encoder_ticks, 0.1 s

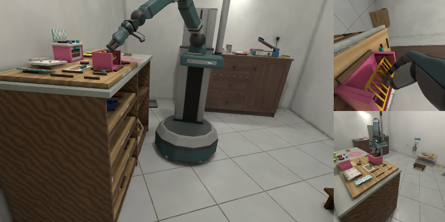R joints 34 36 86 4 -52, 646 -416 901, 8 -63 -77, 100 9 3, 0, tips 15 39 124, 16 56 125, 7 45 62. Torso joints 491. Base. Camera 1548 6 1012, -91 -12 -39, -16 99 6
2434,2460,3030,2094,1452,0,15,39,124,16,56,125,7,45,62,491,0,0,2048

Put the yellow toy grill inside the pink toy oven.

2435,2466,3032,2086,1452,0,16,46,121,17,49,123,7,45,62,491,0,0,2048
